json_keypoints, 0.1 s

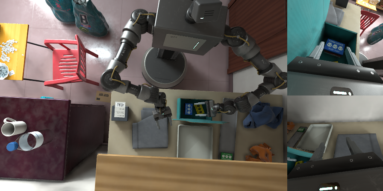R 630 -6 211, 78 38 -50, 44 -90 0, 69. L 490 218 110, 21 -80 -57, -97 -25 -1, 69. Base. Camera 536 -162 1235, -7 -1 -100, -17 99 0
{"right": {"points": [537.3, -51.6, 270.8, 610.7, 34.5, 210.7, 650.2, -45.7, 210.6]}, "left": {"points": [465.0, 313.1, 177.6, 447.3, 206.6, 109.1, 533.0, 228.6, 109.9]}, "base": [0.0, 0.0, 0.000]}

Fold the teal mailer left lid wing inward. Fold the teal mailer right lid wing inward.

{"right": {"points": [525.4, -57.7, 236.7, 598.8, 28.4, 176.6, 638.2, -51.6, 176.4]}, "left": {"points": [443.8, 359.2, 199.3, 445.7, 250.2, 132.5, 526.3, 286.8, 133.8]}}
